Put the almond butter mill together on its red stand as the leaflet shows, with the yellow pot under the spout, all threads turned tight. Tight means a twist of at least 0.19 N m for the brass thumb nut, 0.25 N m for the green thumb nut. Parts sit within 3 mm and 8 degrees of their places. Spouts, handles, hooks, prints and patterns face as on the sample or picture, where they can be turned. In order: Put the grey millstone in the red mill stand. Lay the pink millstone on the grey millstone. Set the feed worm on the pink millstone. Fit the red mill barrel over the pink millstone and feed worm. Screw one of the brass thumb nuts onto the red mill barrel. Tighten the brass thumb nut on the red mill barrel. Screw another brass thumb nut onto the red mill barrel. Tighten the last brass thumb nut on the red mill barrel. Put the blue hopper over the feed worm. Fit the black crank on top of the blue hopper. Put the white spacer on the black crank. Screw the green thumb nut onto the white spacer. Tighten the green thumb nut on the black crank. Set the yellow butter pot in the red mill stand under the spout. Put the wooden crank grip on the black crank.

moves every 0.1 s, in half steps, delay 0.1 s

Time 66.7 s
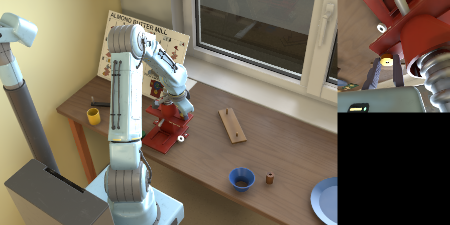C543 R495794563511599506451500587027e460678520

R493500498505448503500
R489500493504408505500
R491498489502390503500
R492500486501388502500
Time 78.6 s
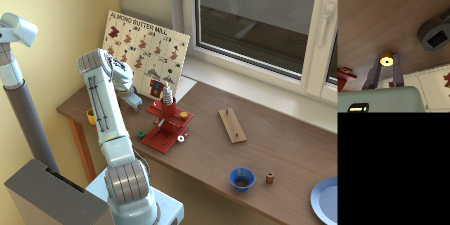C543 R439820603509599508434500575027e426713540

hold
R500478500
R503456498
R514440489499506498500
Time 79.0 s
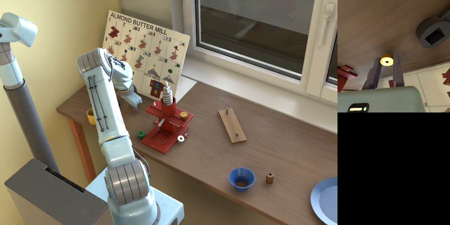C543 R439817603509599508434500575027e426712540

R528436481499510498500
R539432472500514500500
R550430466500518500500
R557434460500518500500
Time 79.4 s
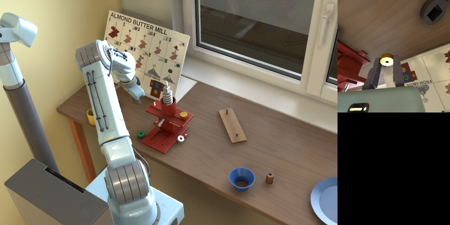C543 R446802598510599507441500581027e428701534

R562442456500518500500
R567452452500518500500
R564464452498518501500
R553476461498514501500
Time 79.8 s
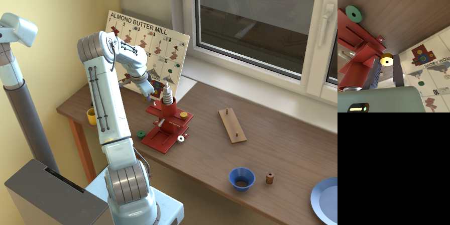C543 R459791588511599506452500588027e434688527

R537486473499508498500
R517494486499504498500
hold
hold
